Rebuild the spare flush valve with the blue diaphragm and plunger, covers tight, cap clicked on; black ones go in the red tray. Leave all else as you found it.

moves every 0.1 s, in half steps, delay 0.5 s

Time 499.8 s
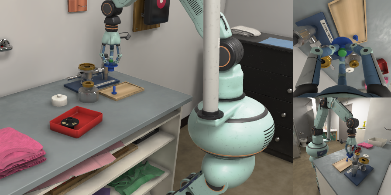C523 R459614627500600500504500400018t500483646i515508646m486508645e524512590

R469520507
R488528502
R497520501
hold
hold
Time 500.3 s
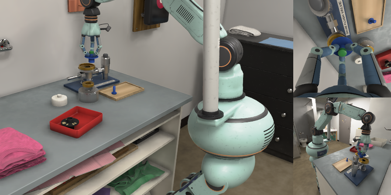C523 R436610633501600500504500400018t500483646i515508646m486508645e510530594

hold
hold
R500502500
R503506499
R503510499
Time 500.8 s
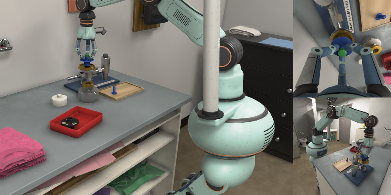C523 R433614634500600500504500400018t500483646i515508646m486508645e508532595

R500510500
R500510500
R500510500
R500512500
R500512500
R502514501
R502514501
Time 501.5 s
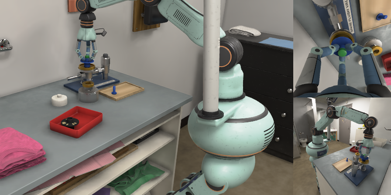C523 R434616633500600500504500400018t500483646i515508646m486508645e508532595

R500516500i487491493m513492493
R500516500
R502516501
R502514501
R500514500
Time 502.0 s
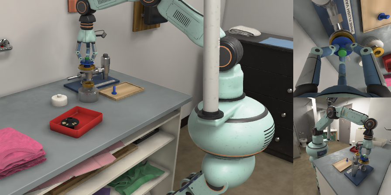C523 R434618634500600500504500400018t500483646i515508645m486508645e508533595

R500514500
R502512501
hold
hold
R502508501
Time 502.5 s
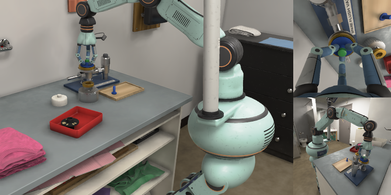C523 R433621633500600500504500400018t500483646i515508646m486508645e507534595

hold
R502510501
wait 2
R502504501t500505498i493495497m507496497
R502502501t500501500i499500500m501500500
R502500501t500498500i502501500m498501500
Rt500496500i504502500m497502500
Rt500493500i506503500m495503500
Rt500492500i505503500m494504500
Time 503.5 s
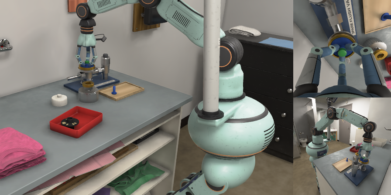C523 R433623633500600500504500400018t500484645i515508646m485508646e507534595

Rt500492501m493504501
Rt500494501i502502501m496503501
hold
Rt500502500i496498499m504498499
Rt500509498i489494496m511494496
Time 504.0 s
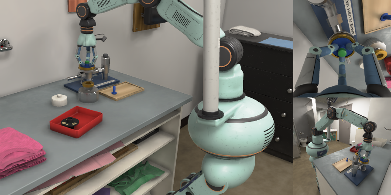C523 R434622634500600500504500400028t500478646i520511646m481511646e507534595

Rt500514495i484491492m516490492
R498498499t500492501i510506502m491505502
R499484502t500480503i522513503m479512503
R500470500t500479503i524514503m477513503
R502468490t500490501i511507501m489507501
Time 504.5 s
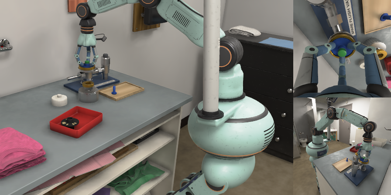C523 R434622634500600500504500400034t500473646i520511646m479513646e507534595

R505472476t500498500i502502500m498501500
R511488453i498499500
R516504429
R518512412
R520514402
